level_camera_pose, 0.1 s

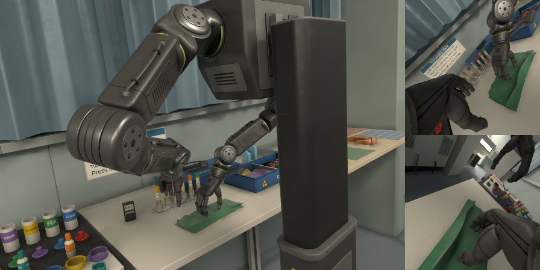R -12 454 978, 0 100 -1, -76 -1 -65, 52, tips 12 7 104, 18 71 105, 3 72 105, -11 72 102, -24 74 92. L -114 340 843, -4 99 14, 28 14 -95, 56, tips 13 -5 105, 18 -74 105, 3 -74 105, -11 -74 103, -23 -76 91. Base. Camera 473, -2 19 98, 99 10 0
R497614494500600499424499435052t500500500i500500500m500500500r500500500l500500500 L472585461496599514528514405056t500500500i500500500m500500500r500500500l500500500 B500500500

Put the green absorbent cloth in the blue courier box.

Rt501501500r500499500 L472585461496599514528514405057m501500500
